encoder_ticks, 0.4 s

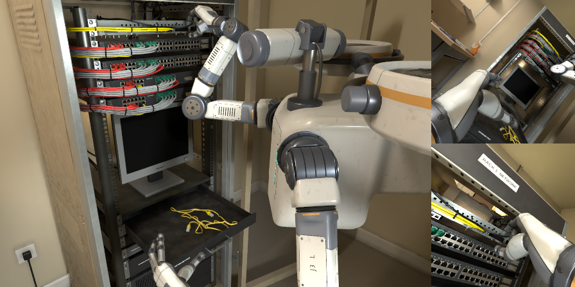R joints 85 14 10 125 -33 -102 -20, 360 -414 741, 61 -64 -46, 26 -39 88, 15, tips 16 26 124, 15 68 126, 6 43 74, -10 40 66, -21 39 59. L joints -6 35 -26 82 -16 61 119, 336 75 216, -12 -99 10, -93 7 -37, 96, tips 15 12 123, 21 -106 124, 4 -106 125, -13 -107 122, -28 -104 102. Torso joints 598. Camera 209 699 765, 5 -93 -38, -100 -6 0
3020,2205,2162,3470,1676,893,1826,15,16,26,124,15,68,126,6,43,74,-10,40,66,-21,39,59,1977,2447,1747,2975,1866,2746,3400,96,15,12,123,21,-106,124,4,-106,125,-13,-107,122,-28,-104,102,598

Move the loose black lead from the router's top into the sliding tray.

3007,2207,2160,3483,1677,906,1827,9,16,30,123,16,62,124,6,44,74,-10,41,66,-21,39,60,1977,2447,1747,2975,1866,2746,3400,96,15,12,123,21,-106,124,4,-106,125,-13,-107,122,-28,-104,102,598
